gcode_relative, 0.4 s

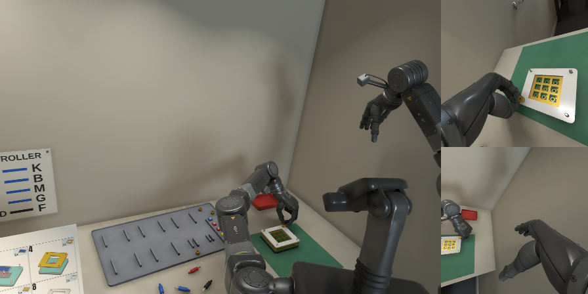R 545 -86 1294, 0 0 -100, 100 -1 0, 96, tips 15 -12 123, 21 106 124, 4 106 125, -13 107 122, -28 104 102. L 634 92 848, -1 -2 -100, 20 98 -3, 0, tips 13 -41 122, 24 -58 125, 6 -51 123, -10 -43 56, -22 -42 51. Base. Camera -459 280 1599, 92 8 -39, 14 -99 10

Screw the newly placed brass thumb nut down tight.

T2 G91 G1 X0.0 Y0.0 Z0.0 A0.0 B0.0 C0.0 S9.7
T2 M100 (thumb) -1.0 8.5 0.6
T2 M100 (index) -0.2 -8.4 0.7
T2 M100 (middle) 0.4 -7.5 0.7
